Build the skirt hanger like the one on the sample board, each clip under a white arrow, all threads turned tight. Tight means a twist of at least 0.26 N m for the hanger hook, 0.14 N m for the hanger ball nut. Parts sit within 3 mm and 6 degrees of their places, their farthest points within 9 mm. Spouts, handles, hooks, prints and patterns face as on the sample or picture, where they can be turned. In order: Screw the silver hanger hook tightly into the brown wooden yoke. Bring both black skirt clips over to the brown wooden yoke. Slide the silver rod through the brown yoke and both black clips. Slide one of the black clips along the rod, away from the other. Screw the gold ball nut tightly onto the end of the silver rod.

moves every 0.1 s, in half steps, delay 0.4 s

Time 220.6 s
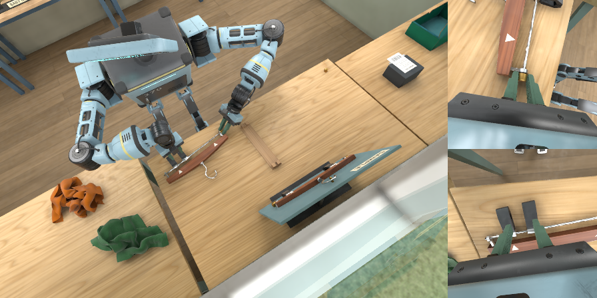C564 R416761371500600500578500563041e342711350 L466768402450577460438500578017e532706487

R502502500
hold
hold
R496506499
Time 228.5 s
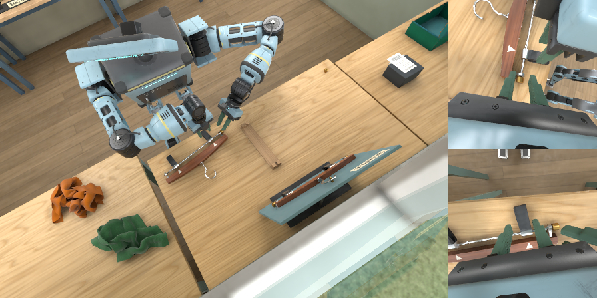C564 R446763397500600500578500563041e378713362 L466760402450577460438500578027e532703489

R500504500500500500493 L500508500
R500500500500500500493 L500502500
hold
R500500500500500500493 L500500500500500500493
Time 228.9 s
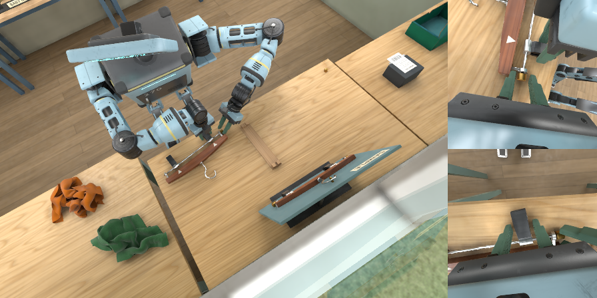C564 R447769397500600500577500563035e378716362 L466767402450577460438500578027e532705488

hold
R500500500500500500493 L500500500500500500493
hold
L500500500500500500493
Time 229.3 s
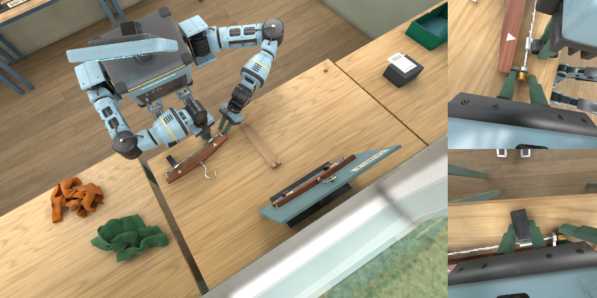C564 R447770397500600500577500563027e378716362 L466768402450577460438500578027e532705488

hold
hold
L500500500500500502504
hold
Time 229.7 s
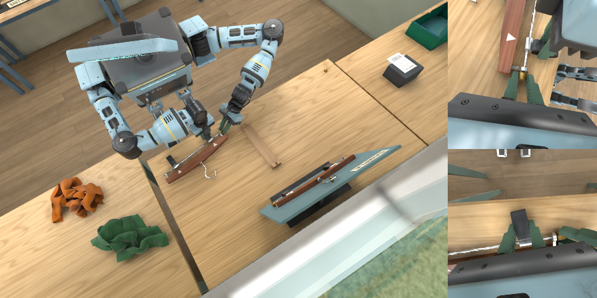C564 R447770397500600500577500563026e378716362 L466768402450577460438500578017e532705488

L500500500500500500500
hold
hold
hold
hold
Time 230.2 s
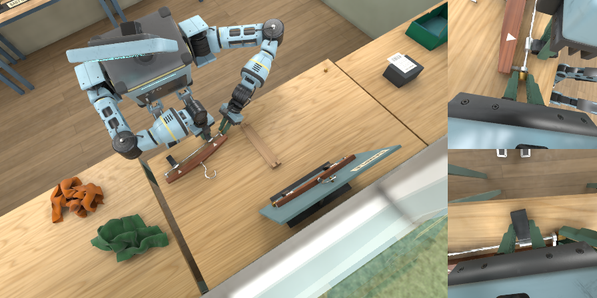C564 R447770397500600500577500563026e378716362 L466768402450577460438500578017e532706488

hold
R502500502 L498500498
R504500503 L496500497
hold
R503500505 L494500497
hold
L496500497
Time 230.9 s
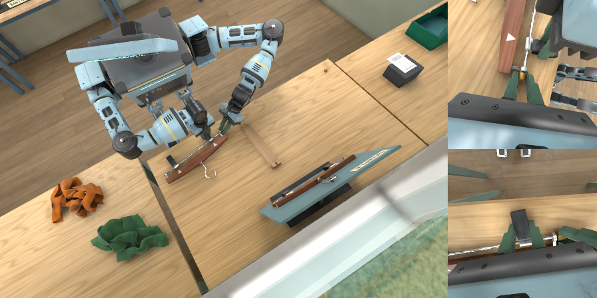C564 R447770397500600499578500563026e378716362 L466768402450577460438500578017e532705488

hold
hold
R504500503502498500515
hold
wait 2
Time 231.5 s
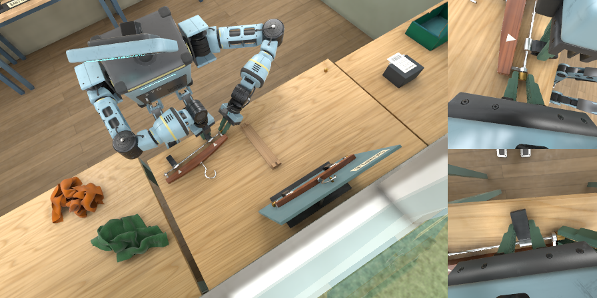C564 R447770397500600499578500563026e379716363 L466768402450577460438500578017e532705487

hold
hold
R500498500
R500494500
R500484500 L500500500500500500511
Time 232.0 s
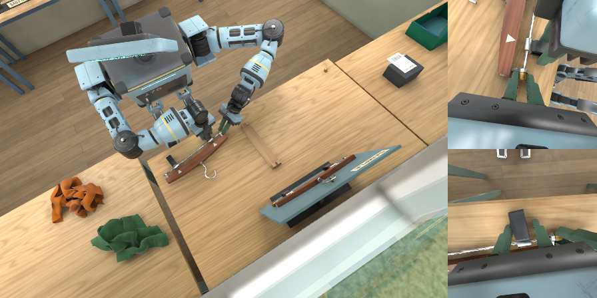C564 R447770397500600500577500563041e379716363 L466768401450577460438500578017e532705487

R500474500
R498466498500492500500 L500498500
R497462493500482500500 L500494500
R492462485500464500500 L500488500
R487468478500442500500 L500478500
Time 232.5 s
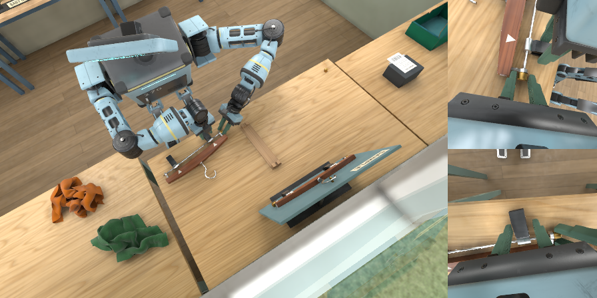C564 R447766397500600500577500563041e379714363 L466768401450577460438500578028e532705487

R484480471500422500500 L502468500498504498500
R481488465500410500500 L504460501497510492500
R479492463500404500500 L509458505494522483532
R479494463500400500500 L515460508490536472500
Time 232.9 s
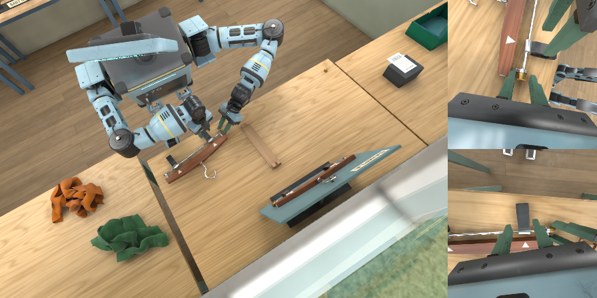C564 R446759394500600500558500582041e377710361 L466765402450577460438500578028e532705487

R479496463500400500500 L520470513489550462500
R479496463500400500500 L524478516488562456500e496472483
R481496465500406500500 L526484516488568454500e495470479
R484494469500416500500 L528484518492572456500e495472479
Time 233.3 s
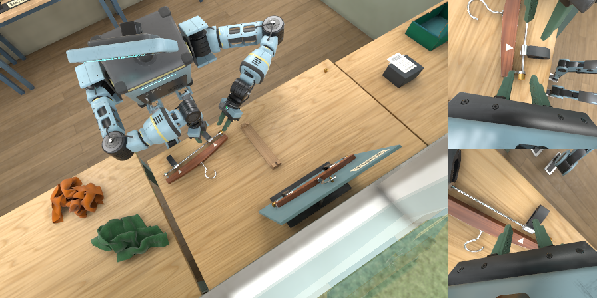C564 R441757387500600500492500600041e371709358 L468757403454581464452511587046e532701488

R487496476500434500500 L528484518496574459500
R490498482500456500500 L528484518498576459500
R495498491500474500500 L528484518501578462500
L528484518505578466500
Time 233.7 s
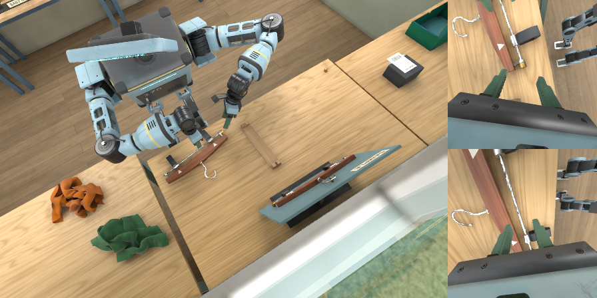C564 R437756379500600500431500572041e365709356 L473752406468592477504526596060e531696485

L528484516508574471500e493478477
L524484516508568475500e491478478
L518488513507552481500e494482487
L513492508506534487500
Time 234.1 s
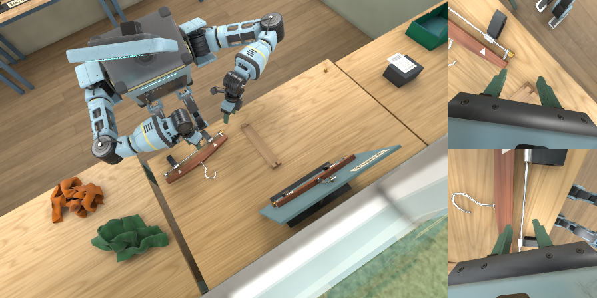C564 R436755377500600500416500555041e363709355 L479749410486599491561516577060e530692480

L508496503505520493500
hold
hold
hold
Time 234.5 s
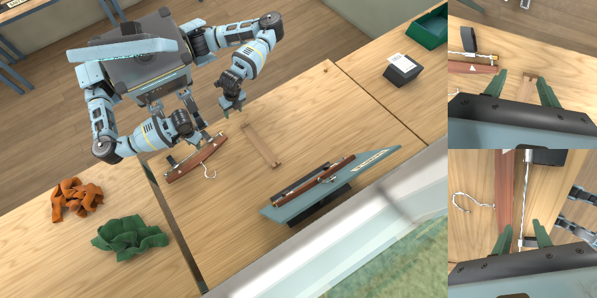C564 R436755377500600500417500555041e363709355 L483746413499600499588502548060e529688477

hold
B500502500
B500504500
B499505500
B499507500
B499509500
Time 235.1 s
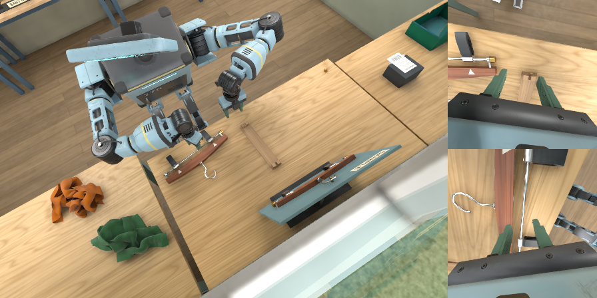C564 R436755377500600500417500555041e363709355 L483746413500600500589500545060e529688476

B499511500
B499512500
B498514499
B498516499
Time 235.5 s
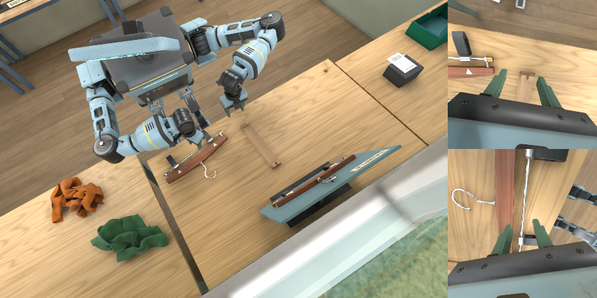C564 R438755378500600500417500555041e366709357 L485746415500600500589500545060e531688477

R500500500 B498518500
B498519500
B497520499
B497522499
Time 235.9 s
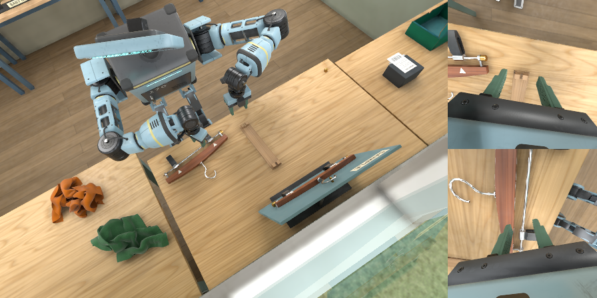C564 R443755381500600500417500555041e370709360 L490746417500600500589500545060e536688480

L500500502 B497524500
B497525500
B497527499
B497528499
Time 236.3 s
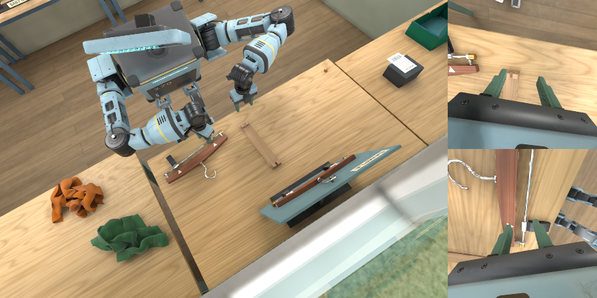C564 R450755386500600500417500556041e378709365 L497746422500600500590500545060e543688485

B497529499
B497530500
B496532500
B496533499
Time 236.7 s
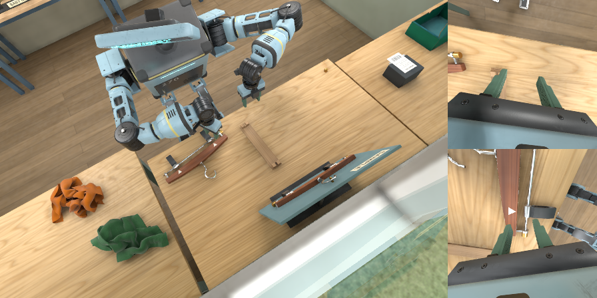C564 R459755392500600500417500556041e387709371 L507746428500600500590500544060e553688491

B496534499
B496535499
B496536499
B496537499
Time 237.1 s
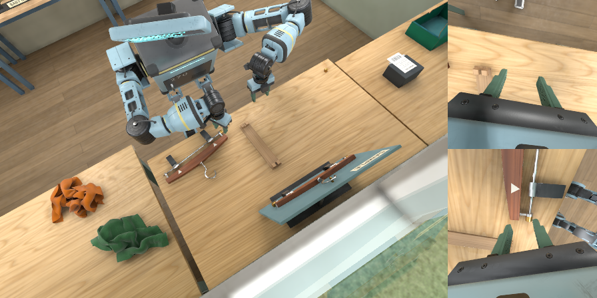C564 R470755399500600500417500556041e398709378 L518746435500600500590500544060e565688498

B496538499
B495538499
B495539499
B495540500
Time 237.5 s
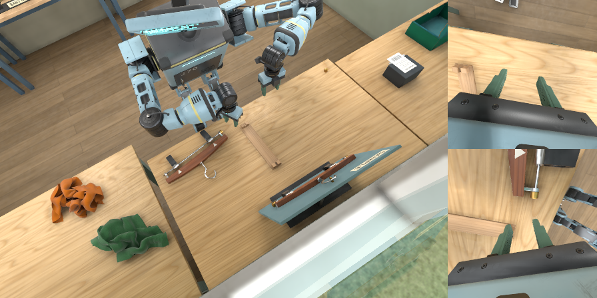C564 R483755407500600500417500556041e411709386 L530746443500600500590500544060e578688506

B496540500
B496540499
B495541499
B495542499
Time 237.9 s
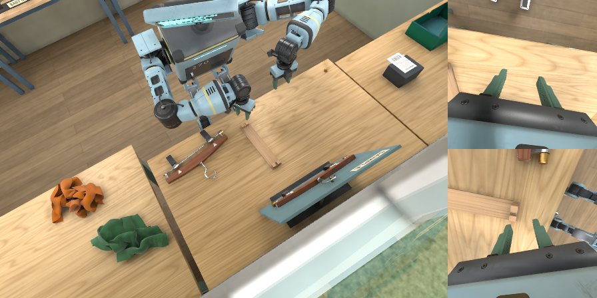C564 R497755415500600500417500556041e425709395 L544746451500600500590500544060e592688515

B495541499
B495541499
B495542499
B495542499
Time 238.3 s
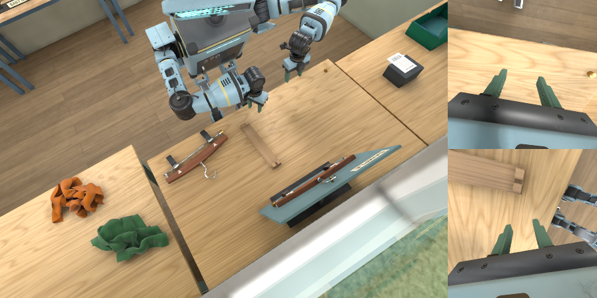C564 R511755424500600500417500556041e440709405 L559746460500600500590500544060e607688524

B495542499
B496541499
B496541499
B495541499
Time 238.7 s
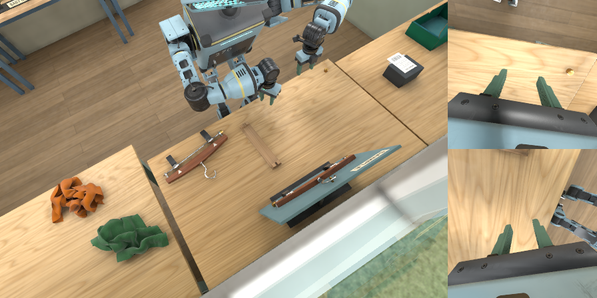C564 R526755434500600500418500557041e455709414 L574746470500600500590500543060e622688533

B495541499
B495540499
B495539499
B496538499
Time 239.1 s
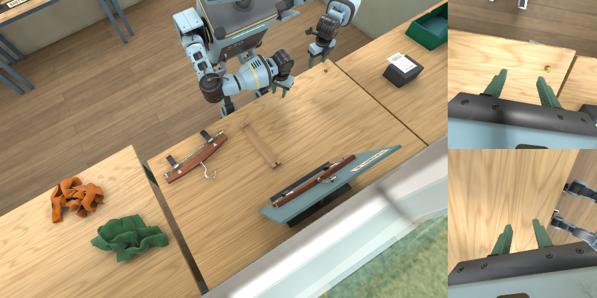C564 R541755443500600500418500557041e470709424 L589746478500600500590500543060e637688541

B496538500
B496537500
B496536499
B496535499
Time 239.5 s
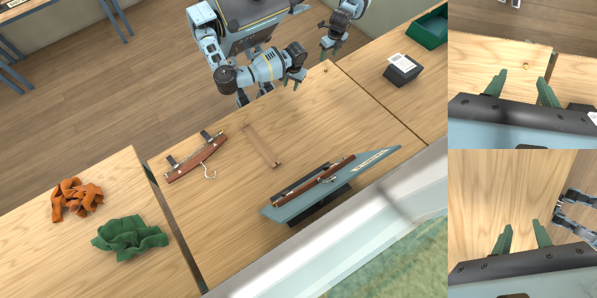C564 R556755452500600500418500557041e484709433 L604746487500600500590500543060e652688550

B496535499
B496534499
B496532499
B496531500
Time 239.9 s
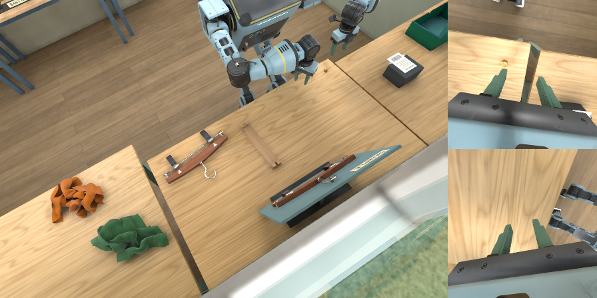C564 R569755460500600500418500557041e497709441 L618746495500600500590500543060e665688558

B496530500
B497528499
B497527499
B497526499
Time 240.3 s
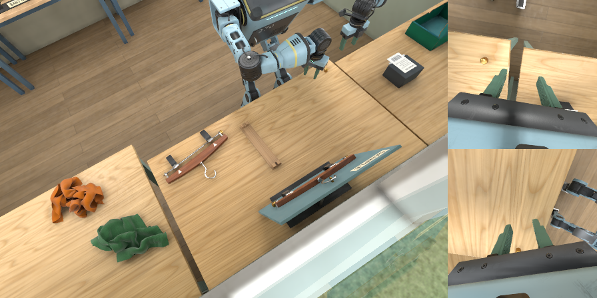C564 R581755468500600500418500558041e509709448 L630746503500600500591500542060e678688565

B497524500
B498522500
B498521500
B498520499
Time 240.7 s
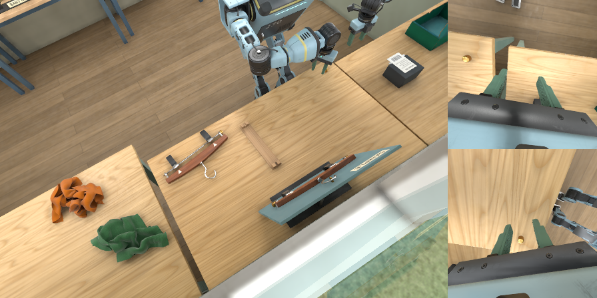C564 R591755474500600500418500558041e519709455 L640746509500600500591500542060e688688571

B498518499
B498516500
B498514500
B498513500
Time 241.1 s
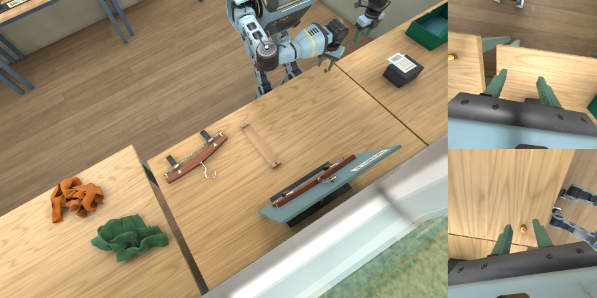C564 R600755478500600500418500558041e527709459 L648746513500600500591500542060e696688575

B499511499
B499510500
B499508500
B499506500
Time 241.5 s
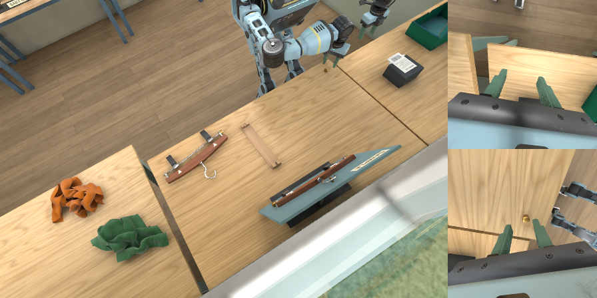C564 R605755482500600500418500558041e532709463 L654746517500600500591500542060e701688578

B499504500
hold
hold
hold
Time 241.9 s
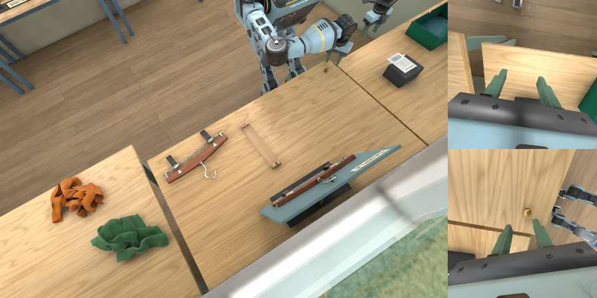C564 R609755484500600500418500558041e535709464 L657746519500600500591500542060e704688580

R496506499500500500495
R492514499500498500500
R484526500500496500500
R478536499500496500500
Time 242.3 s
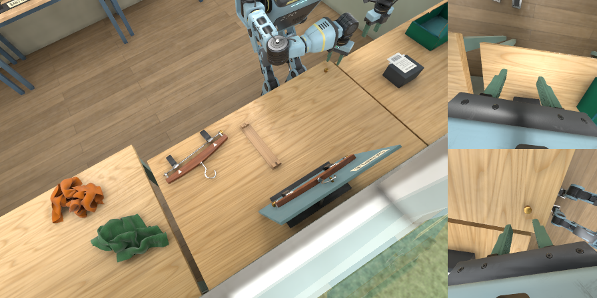C564 R609755484500600500418500558041e535709465 L658746519500600500591500542060e704688581

R478544497500496500500
R482546497500496500500
R490540501
R494532501
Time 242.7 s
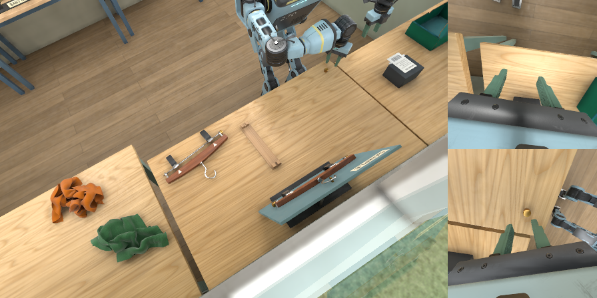C564 R607759484500600500417500556036e532712464 L658746519500600500591500542060e704688581

R498518500
R500510500
hold
hold
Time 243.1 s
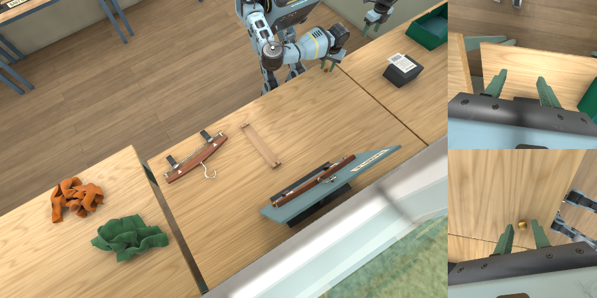C564 R604768484500600500416500555036e530716463 L658746519500600500591500542060e704688581

R500500500500500500464
hold
hold
hold
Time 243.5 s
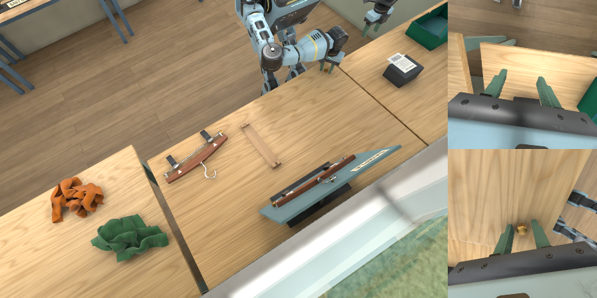C564 R604770484500600500416500555036e530717463 L658746519500600500591500542060e704688581

hold
hold
R500490500 L491502493500506500531
R498480498 L479502481500512500500
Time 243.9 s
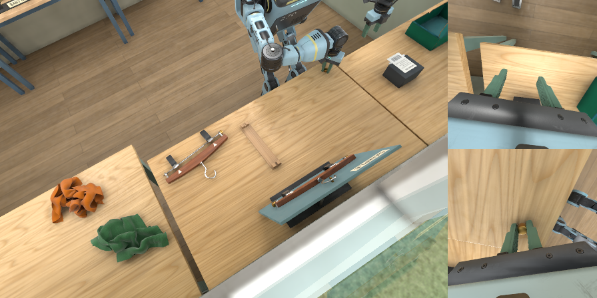C564 R603770484500600500416500555018e530717463 L658746519500600500591500542060e704688581

R493466495 L461504464500522500500
R481458491 L445508450500532500500
R462454482 L430510437500542500500e463488408
R441456471 L421510428500548502500e452490400
R422466465 L418510424498550502500e444494401
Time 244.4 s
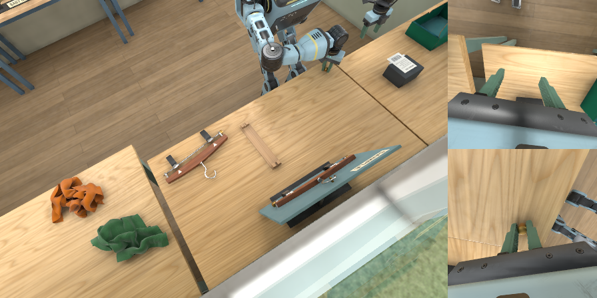C564 R603767484500600500416500555018e529715463 L655746517500600500593500536084e703687574

R407476458 L416512425498550500500
R402480454 L418510426498548500500
R400484453 L418510426500548502500
R400486453 L418512426500550502500
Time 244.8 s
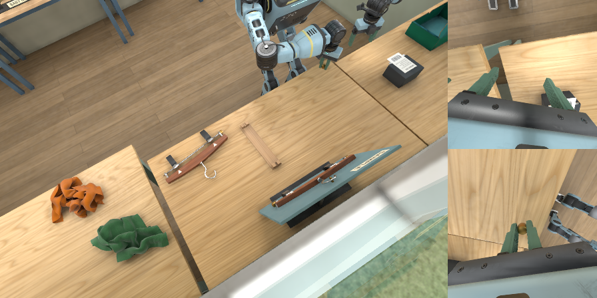C564 R594758479501600500416501555018e517710461 L640748503500600501600500505091e693685553

R399488455e398490522 L418512426498550500500e419514428
R400488453 L418510424498550500500e411512433
R400486453 L420510426498548500500e412520441
R400484453 L421510428498546500500e408520448
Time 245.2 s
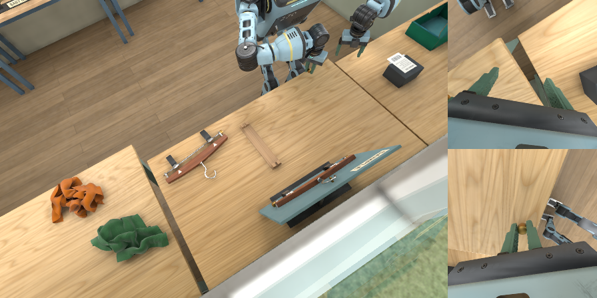C564 R573754470501600500416501555018e494710462 L622751487499600501595501469091e678689535

R401484456 L427510433498544500500
R405484456 L440508443498538500500
R411486459 L456508457498528500500
R428488465 L477504475498516500500
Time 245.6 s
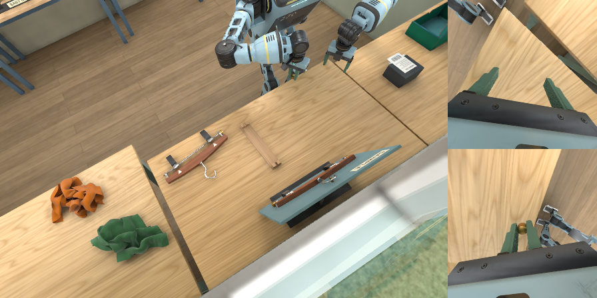C564 R551751460501600500416501555018e473708469 L605753471500600501578501437091e658692521

R449490476
R473494488
hold
hold
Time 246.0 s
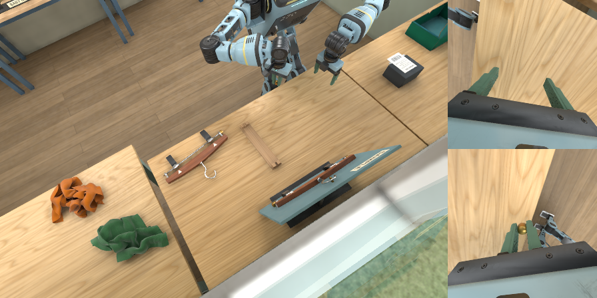C564 R531748451501600500416501555018e459708478 L592755460500600500559500420091e644696516

hold
hold
hold
R500500500 B500499500
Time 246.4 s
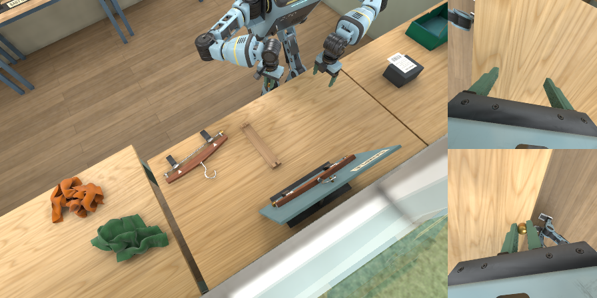C564 R526747448500600500416500555018e457708479 L593755459500600500559500419091e645696516

B500497500
B500495500
B501493500
B501491501
B501489501
B501487501
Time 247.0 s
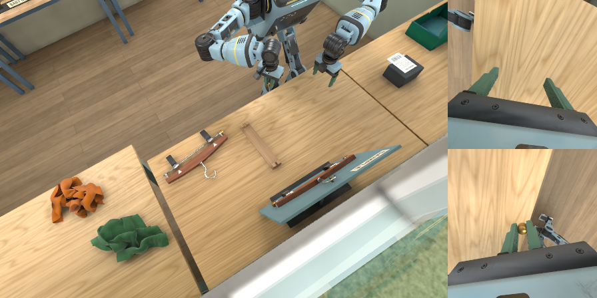C564 R525747448500600500416500555018e456708479 L592755459500600500559500419091e644696515

B501485500
B501484500
B501482501
B502480501
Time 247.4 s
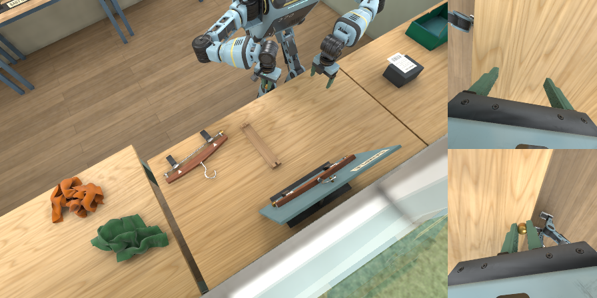C564 R521747446500600500416500554018e453708476 L588754456500600500559500419091e640696513

B502478501
B502476501
B502474501
B502473501
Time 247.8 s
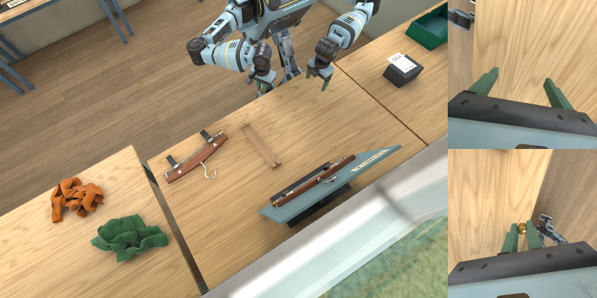C564 R515747442500600500416500554018e446708473 L582754453500600500559500419091e633696510

B502471501
B502470502
B503469502
B503468501
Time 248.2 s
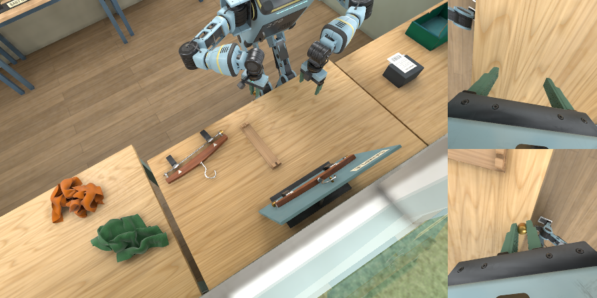C564 R506747436500600500416500554018e437708467 L572754448500600500559500419091e624696505

B503466501
B502465501
B503464502
B503463502
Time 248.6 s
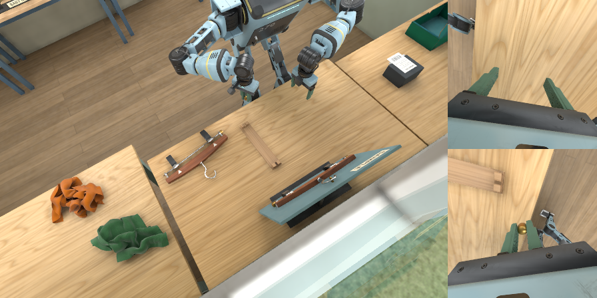C564 R495747430500600500416500554018e426708460 L561755441500600500560500420091e613696498

B503462502
B503461501
B503460501
B503460502
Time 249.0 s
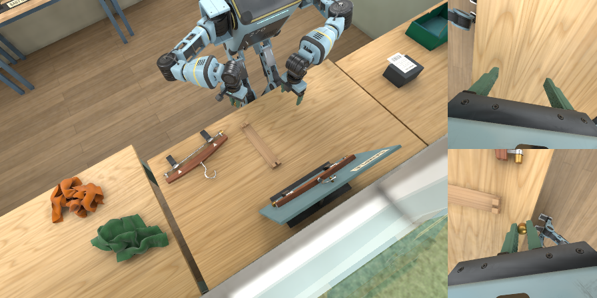C564 R482747422500600500415500553018e413708452 L548754434500600500560500420091e599696491

B503460502
B503459502
B503459502
B503459502
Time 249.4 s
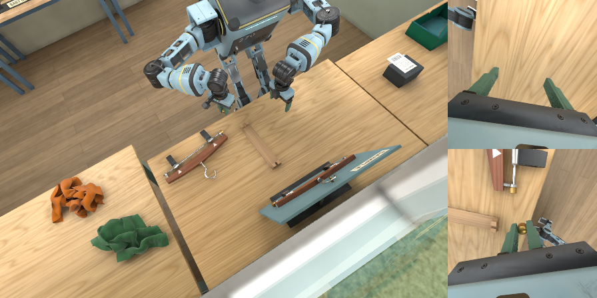C564 R468747413500600500415500553018e398708443 L534755426500600500560500420091e585696483

B504459501
B504458501
B503459502
B503459502
